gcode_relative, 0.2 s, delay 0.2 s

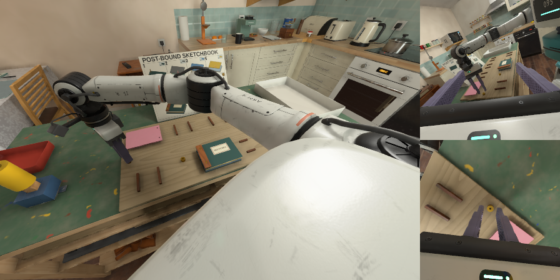R 569 -55 48, 0 0 -100, 99 12 0, 32. L 439 196 251, -4 -100 -7, -96 6 -27, 128. Base. Head -45 46. Camera 127 -56 460, 49 -49 -72, -70 -71 0

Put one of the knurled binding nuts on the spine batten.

T1 G91 G1 X0.0 Y-0.2 Z-7.2
